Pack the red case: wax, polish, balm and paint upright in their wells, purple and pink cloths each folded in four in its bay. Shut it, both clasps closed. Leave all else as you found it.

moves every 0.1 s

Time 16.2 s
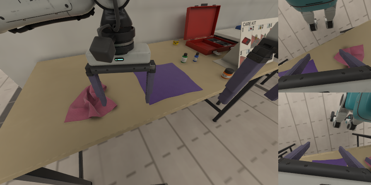C544 R573551297500600500400500491128e625496244 L489564305500600500400500491128e417508288 E495545

hold
R500498500 L500498500
R500492500e500492500 L500492500e500492500
R500485500e500484500 L500485500e500484500
R500479500e500479500 L500479500e500479500
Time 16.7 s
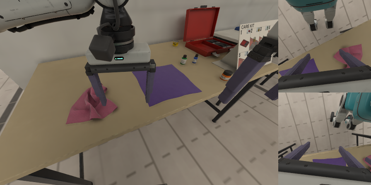C544 R573551297500600500400500491128e625497244 L489564305500600500400500491128e417509288 E495545

R500475500e499477500 L500475500e501477500
R500474500e499477499 L500474500e501477499
R500479500e500480500 L500479500e500480500
R500481500e500480500 L500480500e500480500
R500481500e500480500 L500481500e500480500
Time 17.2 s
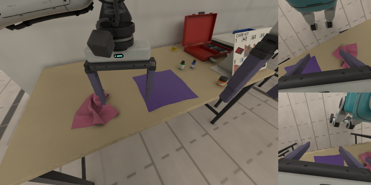C544 R573549297500600500400500491128e625496244 L489562305500600500400500491128e417509288 E495545

R500480500e500480500 L500481500e500480500
R500481500e500481500 L500481500e500481500
R500482500e500481500 L500481500e500481500
R500482500e501481500 L500482500e500481500
R500485500e502482501 L500486500e499483501
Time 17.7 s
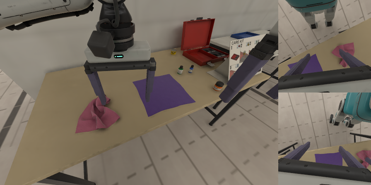C544 R573550297500600500400500491128e625496244 L489563305500600500400500491128e417509288 E495545

R500492500e502489501 L500492500e499489501
hold
L500500500
hold
hold
hold
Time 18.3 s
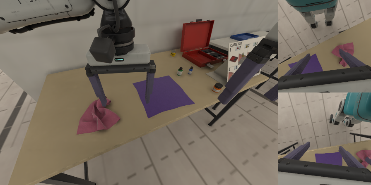C544 R573551297500600500400500491128e626496245 L489564305500600500400500491128e417509288 E495545

R499500500
R497501500500502501500
R494502499500504504500
R490502499500507507500e501502496
R485503499499510509500e501501494
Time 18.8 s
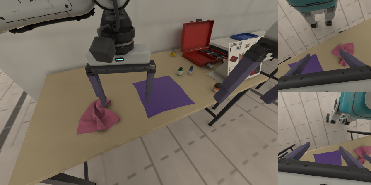C544 R569552296492600500400492500128e626497244 L489564305500600500400500491128e417508288 E495545

R480503498498512511500e502502495
R476502499498515513500e504504494
R473500499497518516500e505506492
R469498499495521519500e505507491
R465494501493524521500e506508491
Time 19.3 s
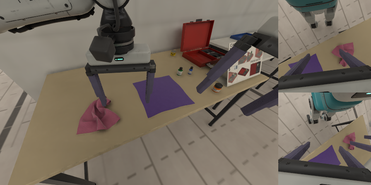C544 R554552296463593501413465534128e628499240 L489564305500600500400500491128e417508288 E495545

R463490503491527523500e506509491
R462485506488529526500e506510490
R463479509484530528500e507511490
R466473512481532530500e507514491
R469468517477534532500e507515491
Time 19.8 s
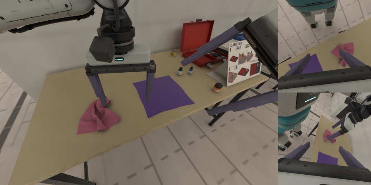C544 R534541301424564512473453584128e631504235 L489564305500600500400500491128e417508288 E495545

R475465522473534534500e507515492
R483463528469533537500e507516492
R492462532466533539500e506517493
R502465537462532540500e506518495
R511471540460531541500e506518496
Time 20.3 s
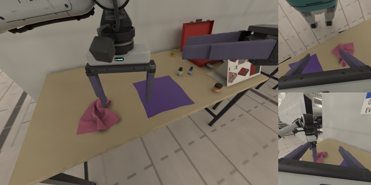C544 R529521318410517541544525586128e634512231 L489564305500600500400500491128e417508288 E495545

R521480542458530543500e505519496
R529491543456528545500e505520498
R535501544455527547500
R539509545457526548500
R539515544460524547500
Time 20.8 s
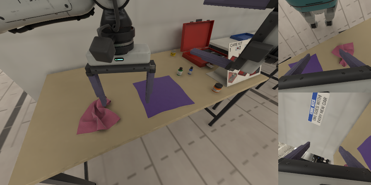C544 R547520342438498578507599508128e637524231 L489564305500600500400500491128e417508288 E495545

R533520542463522544500
R523527538464519538500
R515534530465517533500
R513540519465517528500e495517529 Le500501500
R514542509465518523500e496506524
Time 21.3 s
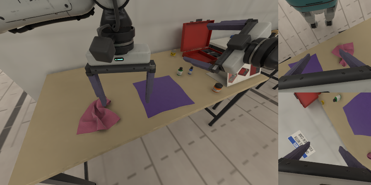C544 R557535357460519590446574460128e637537246 L489564305500600500400500491128e417508288 E495545

R517545500464520521500e496502521
R517542492467519517500e496500516
R517537485470519514500e496498513 Le500501500
R515533480473518511500e497496513
R513529476475517508500e496497512
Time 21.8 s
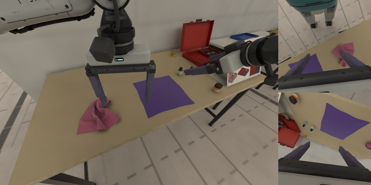C544 R566559351480565573411519458128e635537254 L489564305500600500400500491128e417509288 E495545

R511525474476516506500e496495511 Le500500500
R510520473478514504500e496495509
R509516473481513502500e496495508
R508513474483512501500e497496508
R508509476485510500500e497496507
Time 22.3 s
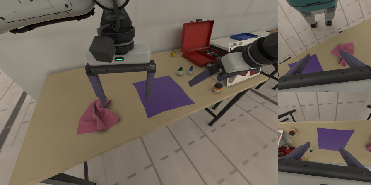C544 R571569336491587548402501480128e633534258 L489564305500600500400500491128e417509288 E495545

R507506479487508499500e498494505
R506504482490507499500
R505502486493506499500
R504501490495504499500
R502501494496502500500
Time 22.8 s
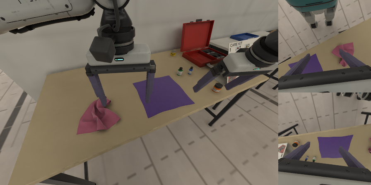C544 R574570328497594535400500490128e632532260 L489564305500600500400500491128e417509288 E495545

hold
R500500500
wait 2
R500500500 L505498498497497495500
L511494495493493488500
L518487491488488478500
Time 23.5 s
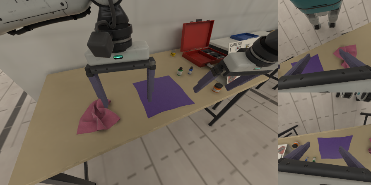C544 R574570328496594534400500491128e632532261 L492563304509599495401508486128e414511288 E495545

L525478489484483470500
L527465492480480466500
L525453496478480464500e466529488
L518443502478480464500e466527484
L509435507477479464500e467527481
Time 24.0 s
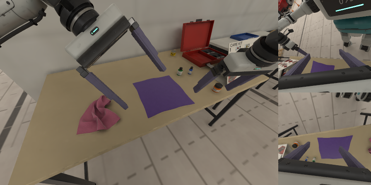C544 R574570327496594534400499491128e632532261 L505541301570567478435549442128e396525283 E495545

L496429514476480464500e469529479
L484426520475481464500e472529478
L471425526474482464500e474528475
L459426530474483464500e476526473
L445430532474484464500e477525470
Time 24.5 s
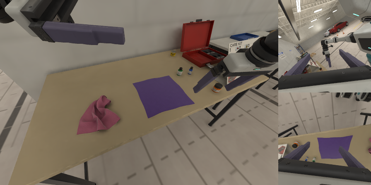C544 R574571327496594534400499491128e632533260 L493501313600498495496535406128e381540269 E495545

L434435533474486464500e480523470
L423444534475488464500
L416453533475489465500
L410464530476490465500
L406473527477491465500
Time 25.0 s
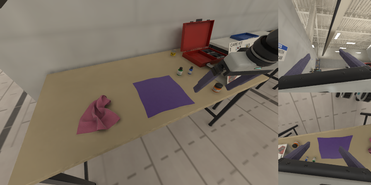C544 R574570328496594534400499491128e632532261 L449472331576444532524478405128e371551252 E495545

L403484524478492464500
L401493521478494464500
L400503517479495463500
L400512513479495462500
L401524510479496461500
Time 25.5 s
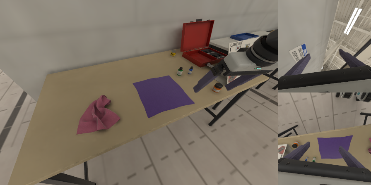C544 R574570328496594534400499490128e632532261 L395470341525430567501431428128e370563237 E495545

L404533505479496459500
L412543500479496458500e515532496
L422550496479497457500e516529502
L436557494479498457500e514521506
L451560491479498457500
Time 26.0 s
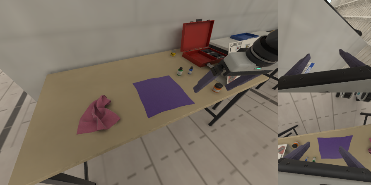C544 R574570328496594534400499491128e632532261 L350494341477464591444429458128e375576233 E495545

L471561488477499458500
L490560486476499459500
L510559484474499461500
L527556481472500463500
L541550478470501468500
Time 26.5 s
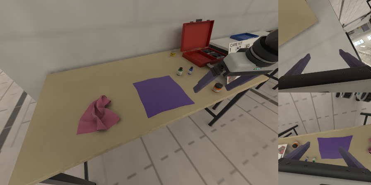C544 R574570327496594534400500491128e632532261 L349526332473530592405475481128e372571233 E495545

L548543475471501473500
L540531478477501481500
L528519484484502489500e491476494
L514510492491502495500e493482492
L504503498497501498500e497493496
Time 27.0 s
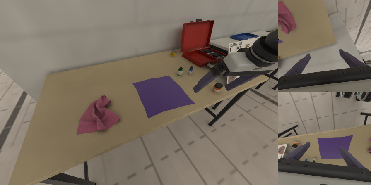C544 R574570328496594534400500491128e632532261 L366540323489566574401499486128e367558231 E495545

Le500499501
hold
hold
B500500496
B500500489
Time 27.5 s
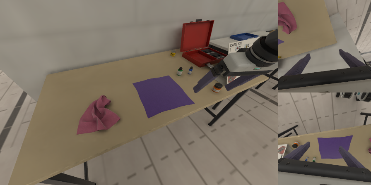C544 R574570328496594534400500491128e632532260 L367541323490567574401500487128e367558231 E495545

B500500481
B500500473
R501500499 L501500500 B500500465
B500500458
L501500501 B500500452
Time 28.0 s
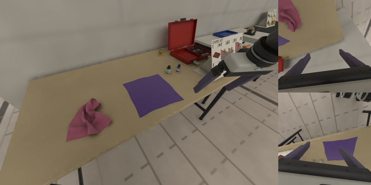C544 R574570327496594534400500491128e632532260 L367541323490567574401500487128e367558231 E495545

B500500446
B500500440
R501500500 B500500435
B500500430
L501500500 B500500427
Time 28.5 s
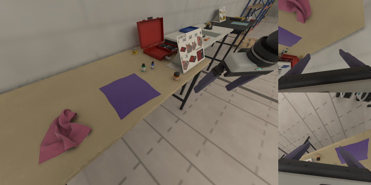C544 R574570327496594534400500491128e632533260 L367541323490567574401500487128e367557231 E495545

B500500424
B500500421
R500500499500501499500 B500500420
B500500420
R500500500500500500500 B500500420
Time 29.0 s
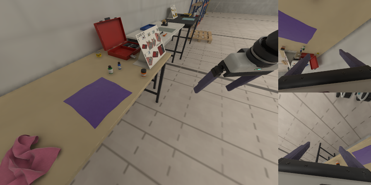C544 R574570327497594534400500491128e632532260 L367541323490567574401500487128e367557231 E495545

B500500420
B500500422
B500500425
B500500428
B500500431
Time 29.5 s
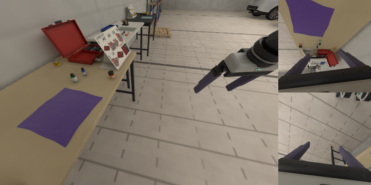C544 R574570327497594534400500491128e632533260 L367541323490567574401500487128e367557231 E495545

B500500436
B500500442
R499500500 B500500448
L499500500 B500500454
B500500460
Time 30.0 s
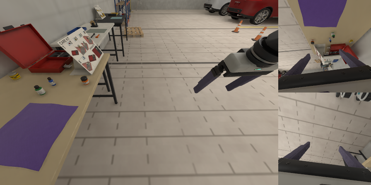C544 R574570327497594534400500491128e633532258 L367541323490567574401500487128e367557233 E495545

B500500467
R500500501 L500500499 B500500475
R499500501 L499500499 B500500483
L499500499 B500500491
L499500499 B501500497
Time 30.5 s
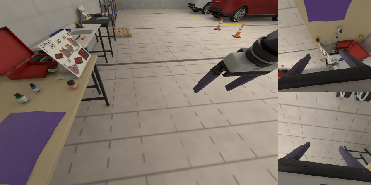C544 R574570327497594534400500491128e632532261 L367541323490567574401500487128e367558231 E495545

B505500500
B512500500
B519500500
B525500500
B531500500
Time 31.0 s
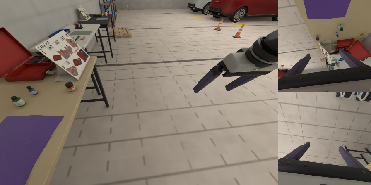C544 R574570327497594534400500491128e632533261 L367541323490567574401500487128e367558231 E495545

B537500500
B543500499
B548500499
B552500500
B556500500
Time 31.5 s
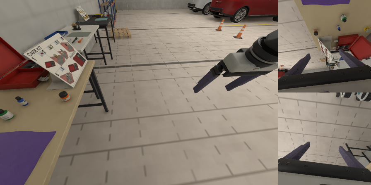C544 R574570327497594534400500491128e632533261 L367541323490567574401500487128e367558231 E495545

B560500499
B564500499
B567500500
B568500500
B569500499
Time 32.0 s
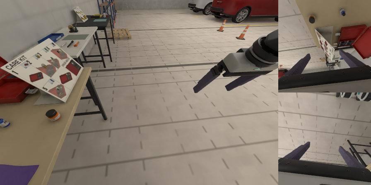C544 R574570327497594534400500491128e632532261 L367541323490567574401500487128e367558231 E495545

B570500499
B571500500
B571500500
B570500499
B568500499
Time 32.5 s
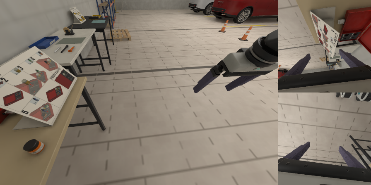C544 R574570327497594534400500491128e632532261 L367541323490567574401500487128e367558231 E495545

B566500500
B563500500
B560500499
B556500499
B552500500
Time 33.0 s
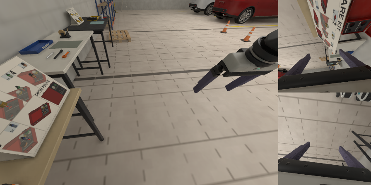C544 R574570327497594534400500491128e632532261 L367541323490567574401500487128e367558231 E495545

B547500500
B541500500
B536500499
B531500499
B525500500
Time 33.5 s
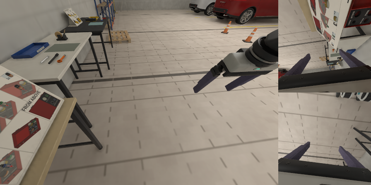C544 R574570327497594534400500491128e632532261 L367541323490567574401500487128e367558231 E495545

B518500500
B511500500
R500499499 B505500500
B503500505
B508500514
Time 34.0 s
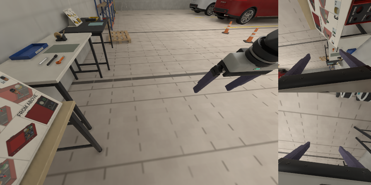C544 R574570327497594534400500491128e632532261 L367541323490567574401500487128e367558231 E495545

B515500526
R499501502500499500500 B523500537
R498501502 L499501501 B529501547
B534502556
L498501499 B537502563
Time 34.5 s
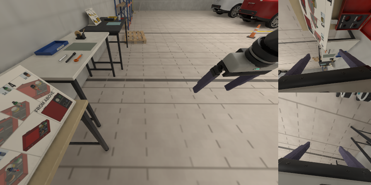C544 R574570328496594534400500490128e632533261 L366541323490567574401500487128e366558231 E495545

B541503569
L500500500500499500500 B543503573
R499500501 B544503575
B545503576
L499500499 B544503575
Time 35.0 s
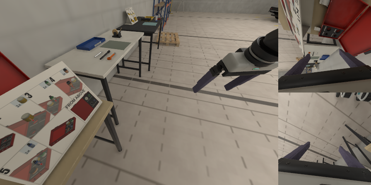C544 R573570328496594534400500490128e630532268 L366541322490567574401500486128e366558229 E495545

B542503571
B539503566
B535502560
L501500500 B530501552
R501499499 B525501542
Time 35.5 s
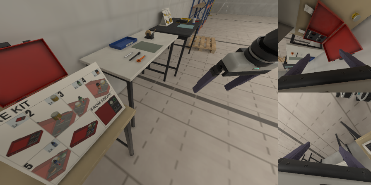C544 R574570328497594534400500490128e632532261 L366541322490567574401500486128e367558231 E495545

B519501531
L500499500 B512500520
R501500498 B505500510
R502500498 L502499500
hold
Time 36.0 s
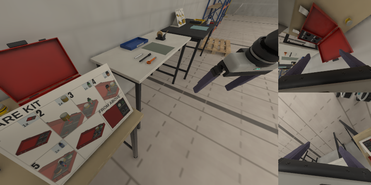C544 R574570327497594534400500490128e632533261 L367541323490567574401500486128e367558231 E495545

L500500500
hold
hold
hold
E512500
E537500
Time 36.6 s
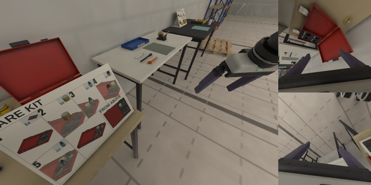C544 R577570325497594534400500493128e633533257 L369541326492567574401500489128e367558234 E496545

E570500
E601500
E626500
E640500
E642500
